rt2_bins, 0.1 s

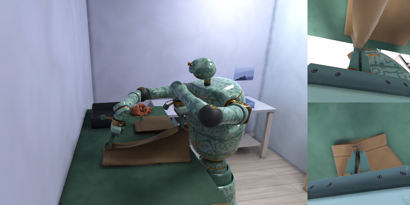R 695 -106 87, 32 -11 -94, -31 -95 0, 8. L 336 64 194, -14 5 -99, -32 -95 0, 4. Base. Camera 1003 965 677, -45 -84 -30, -88 47 1

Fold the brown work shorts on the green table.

0 129 130 128 128 128 128 237 128 128 128 128 128 128 255 127 126 128
